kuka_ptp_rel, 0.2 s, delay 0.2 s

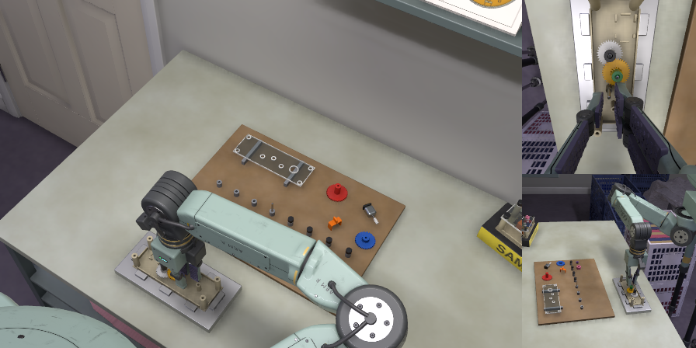R joints 31 107 -78 131 -69 88 3, 499 211 64, 0 -1 -100, 99 14 0, 15. Torso joints 600. Base. Camera 148 -277 1148, 46 40 -80, 66 -75 1

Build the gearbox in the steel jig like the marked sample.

PTP_REL {A1 3.28, A2 0.18, A3 1.67, A4 -3.47, A5 1.01, A6 2.44, A7 -3.37}
GRIP(22.0)
